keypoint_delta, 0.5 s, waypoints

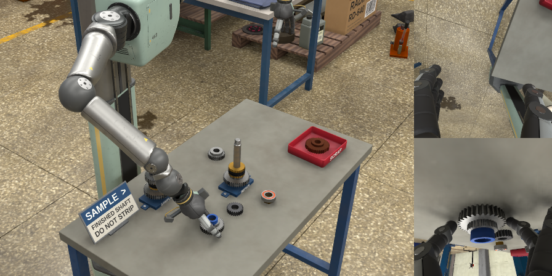R 13 1210 1329, 51 84 19, -34 0 94, 80, tips 0 -52 145, 23 100 131, 0 45 146, -23 100 131. L 299 942 2131, 0 100 0, -43 0 -91, 126, tips 0 76 145, 23 -74 147, 0 -74 147, -23 -74 147. Base. Camera 2048, 0 56 83, 100 0 0

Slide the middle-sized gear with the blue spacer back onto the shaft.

R500500500498500508503500492t500507500i500502498m500498500r500503497 L500500500500500500500500500 B500500500
